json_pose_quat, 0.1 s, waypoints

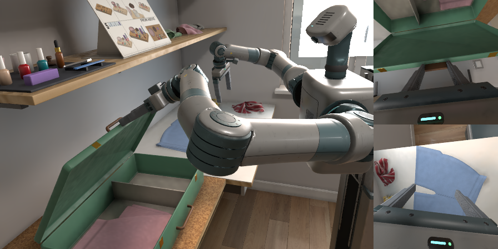R 396 -606 280, -11 -23 -97, 41 88 -26, 128. L 714 89 418, 85 -19 -49, 22 98 0, 70. Base. Camera 418 945 738, 12 -92 -38, -99 -10 -7
{"right": {"position": [0.396, -0.606, 0.280], "rotation": [0.028, -0.215, -0.968, 0.127], "gripper": 0.128}, "left": {"position": [0.714, 0.089, 0.418], "rotation": [0.500, 0.095, 0.859, -0.055], "gripper": 0.070}, "base": [0.000, 0.000, 0.000]}

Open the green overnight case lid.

{"right": {"rotation": [0.029, -0.210, -0.969, 0.123]}, "left": {"position": [0.742, 0.083, 0.434], "rotation": [0.543, 0.085, 0.834, -0.054], "gripper": 0.064}}
